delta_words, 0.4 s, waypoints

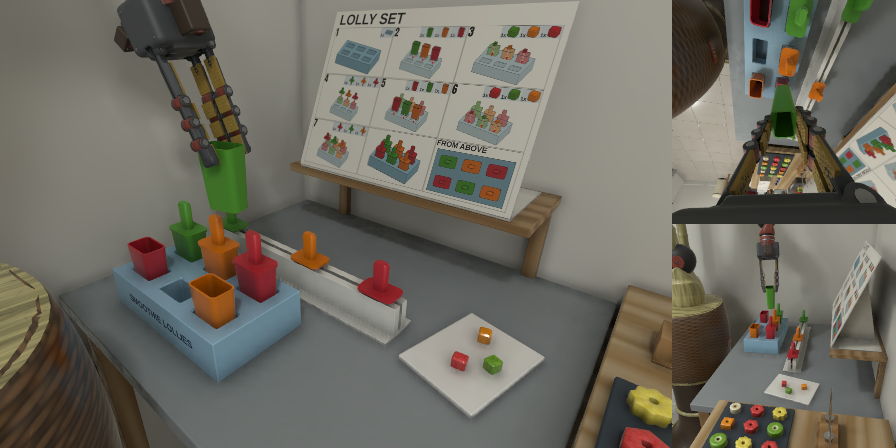R -150 126 511, 33 93 -14, 43 -2 90, 36. Camera 394, 0 42 91, 100 -1 0

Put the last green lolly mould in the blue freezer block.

R left 76 down 44 near 18 cw 10 tipleft 1 close 2
